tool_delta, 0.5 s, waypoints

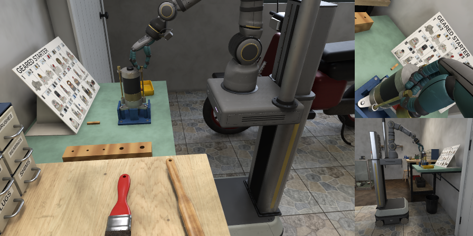R -135 335 910, 0 100 0, -98 0 -18, 14, tips 13 26 104, 20 53 105, 5 53 106. Base. Camera 1379, 0 53 85, 100 0 0

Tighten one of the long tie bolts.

R501501500499499391500t499500500i500500500m500500500 B500500500
